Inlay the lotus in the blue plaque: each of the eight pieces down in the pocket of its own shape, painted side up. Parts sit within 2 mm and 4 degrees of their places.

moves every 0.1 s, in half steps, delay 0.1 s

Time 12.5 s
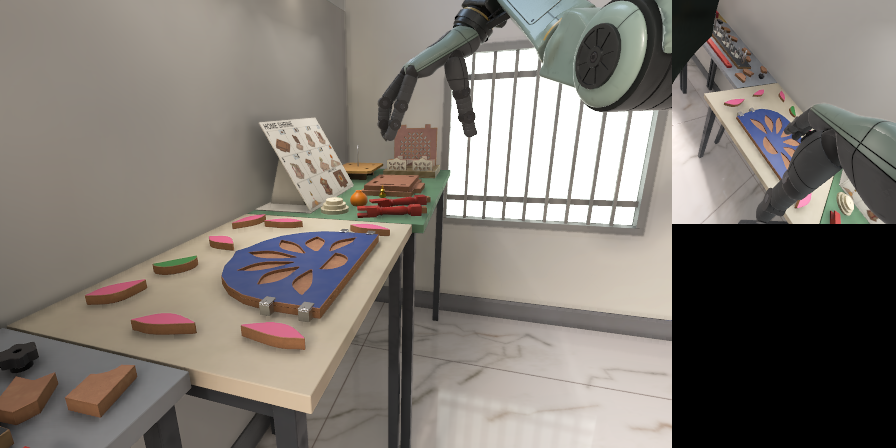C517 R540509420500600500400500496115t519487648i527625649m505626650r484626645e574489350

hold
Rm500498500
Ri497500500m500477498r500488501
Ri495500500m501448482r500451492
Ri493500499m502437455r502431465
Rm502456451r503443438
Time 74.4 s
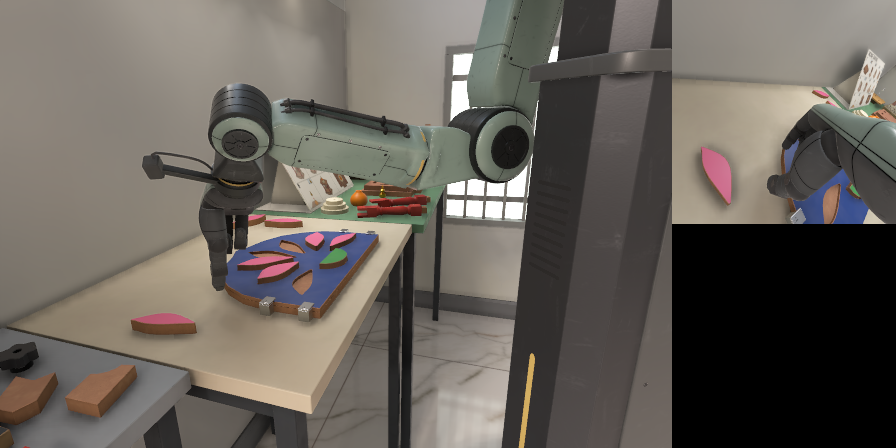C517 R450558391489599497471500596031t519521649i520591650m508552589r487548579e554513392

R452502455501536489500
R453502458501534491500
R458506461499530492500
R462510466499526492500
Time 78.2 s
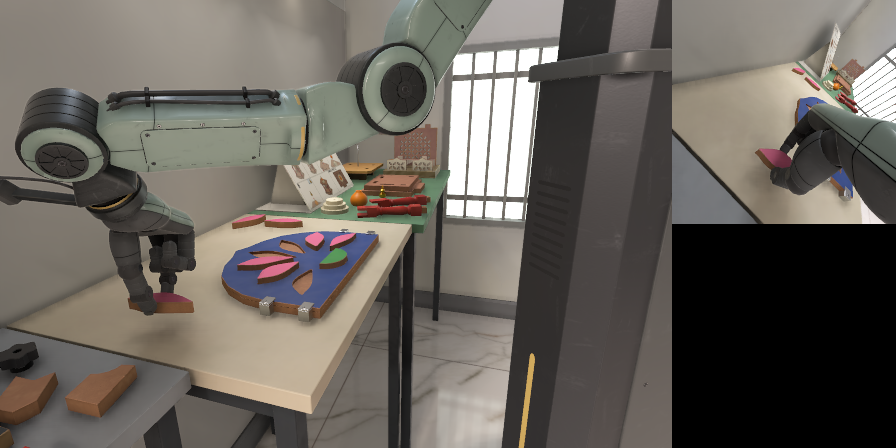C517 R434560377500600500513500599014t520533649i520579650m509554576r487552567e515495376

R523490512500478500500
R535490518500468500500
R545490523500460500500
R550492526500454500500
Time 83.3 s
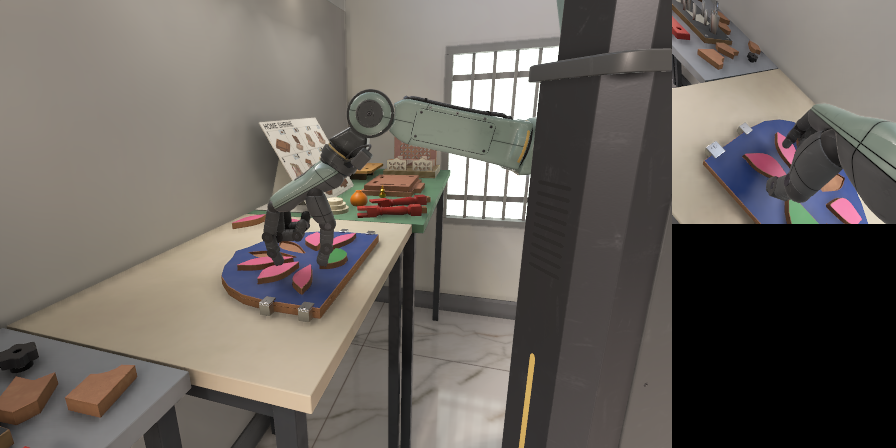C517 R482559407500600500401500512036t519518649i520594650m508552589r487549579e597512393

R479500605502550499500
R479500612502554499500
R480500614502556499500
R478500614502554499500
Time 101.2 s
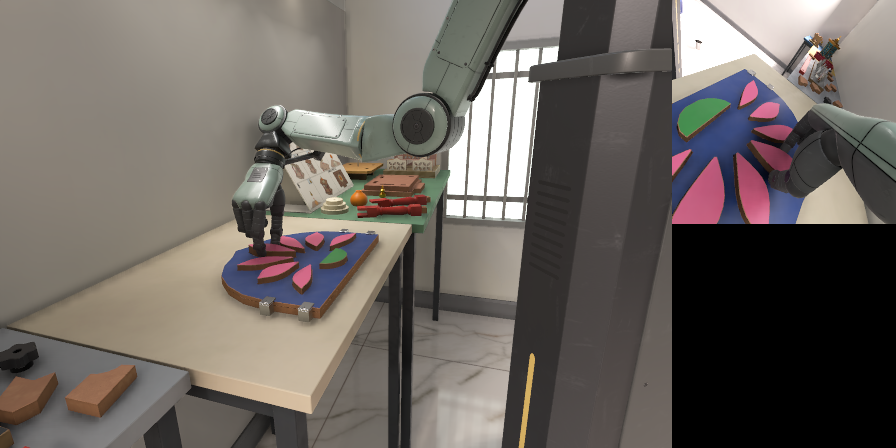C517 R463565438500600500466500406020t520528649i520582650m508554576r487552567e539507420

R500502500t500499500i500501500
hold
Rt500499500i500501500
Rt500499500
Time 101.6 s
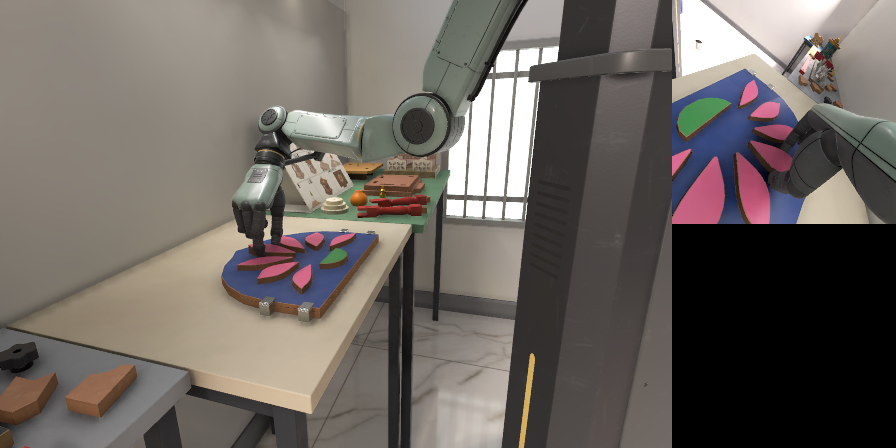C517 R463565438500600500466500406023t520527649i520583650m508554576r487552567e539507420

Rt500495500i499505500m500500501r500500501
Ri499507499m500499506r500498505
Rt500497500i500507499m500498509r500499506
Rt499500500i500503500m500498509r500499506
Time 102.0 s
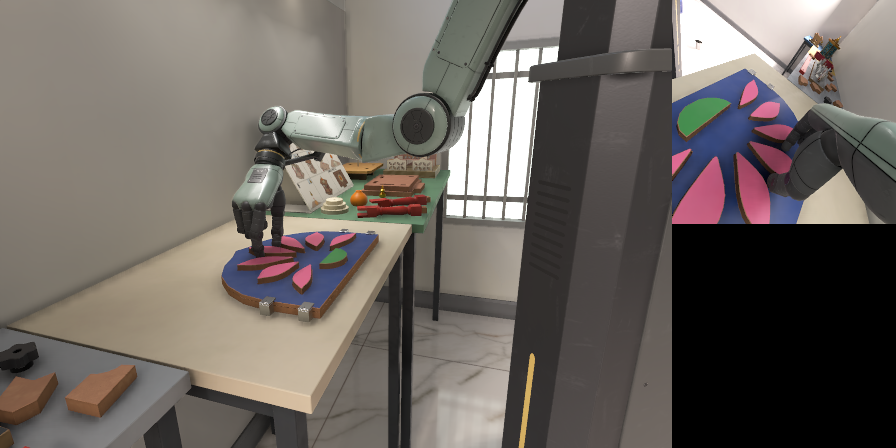C517 R463565438500600500466500406029t520523649i519589650m508553580r487551571e539507420

R500498500t499499500m500500507r500499506
R500492500t500496500i500503500r500498505
R502486499t500492500i500507500m500501502r500499504
R503478501t500490500i500509500r500499502
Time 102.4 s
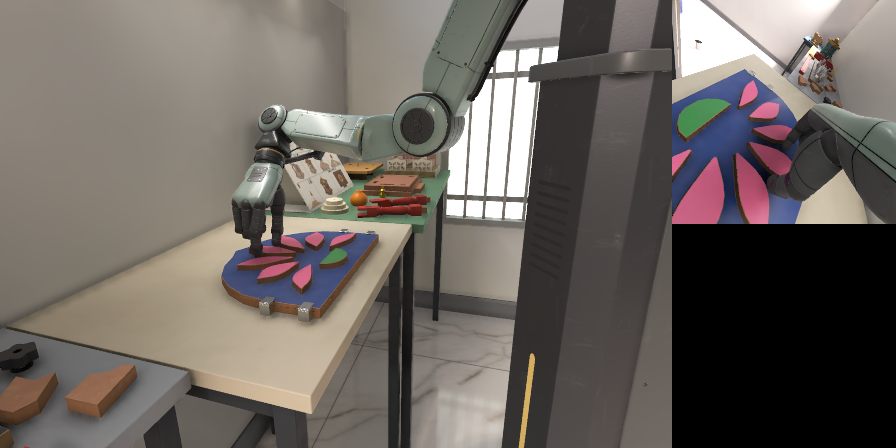C517 R463564438500600500465500406033t519520649i519593650m508552588r487549578e539507420

R501472504500502500500t500489500i500510500m500500501
R503468516500512500500t500489500i500510500
R510466530500524500500
R520462555500540500500
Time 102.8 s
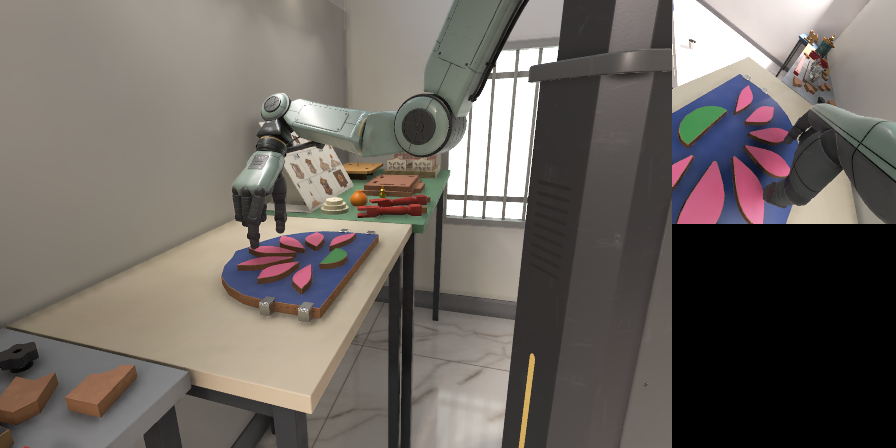C517 R464558441500600500460500409054t519507649i519606650m508553589r487548579e540507421

R524458574500552500500
R528454586500562500500
R529452589500566500500
R529452589500566500500
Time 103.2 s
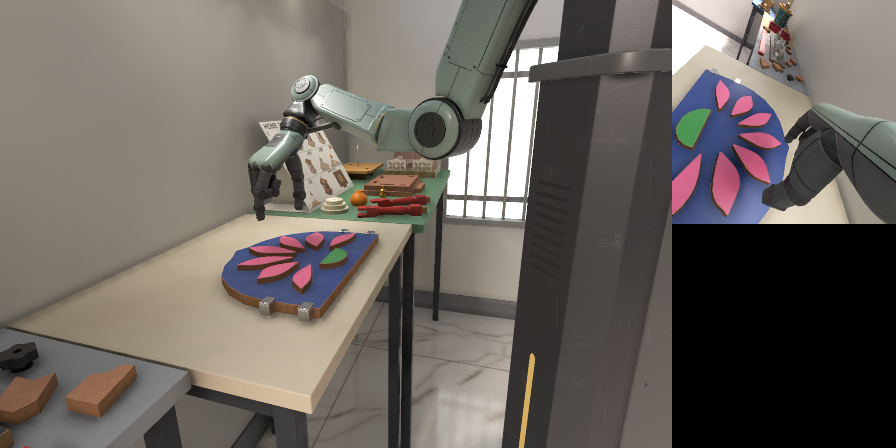C517 R469548457500600500426500433056t519505649i519608650m508553589r487548579e546509422

R528454588500564500500
R526460576502556499500
R521468560502546499500
R512480538502528499500
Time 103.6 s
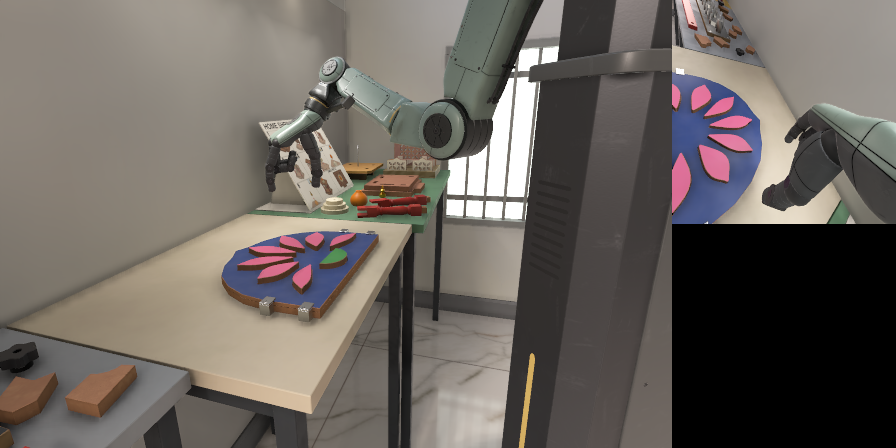C517 R475538475500600499404500472056t519504649i519608650m508553589r487548579e552509424

R504490520502514499500
hold
hold
hold
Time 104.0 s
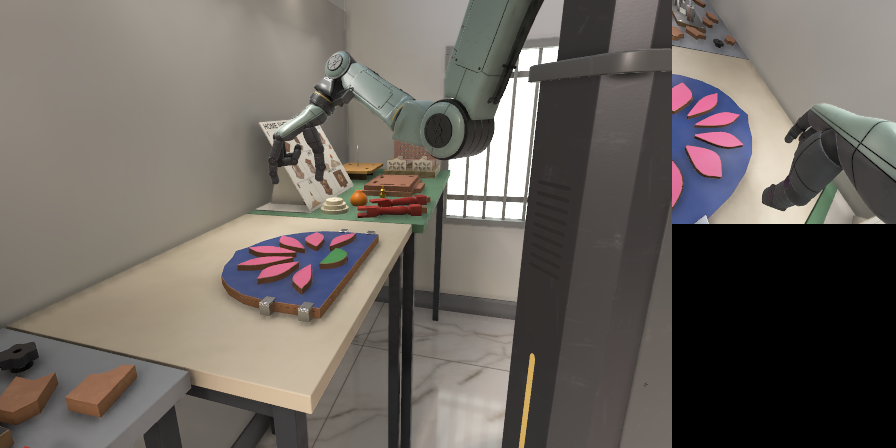C517 R476536479500600500402500483056t519504649i519608650m508553589r487548579e552509425

hold
hold
hold
hold
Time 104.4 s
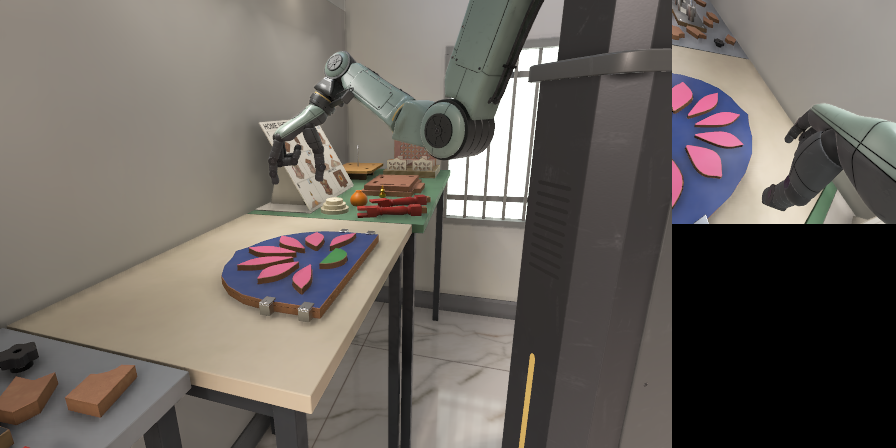C517 R476536479500600500402500482056t519504649i519608650m508553589r487548579e552509425

hold
hold
hold
hold
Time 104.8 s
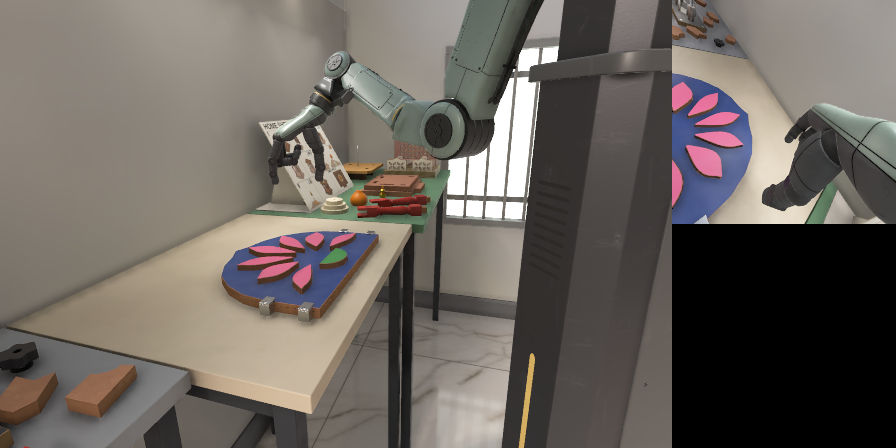C517 R476536479500600500402500482056t519504649i519608650m508553589r487548579e552509425

done
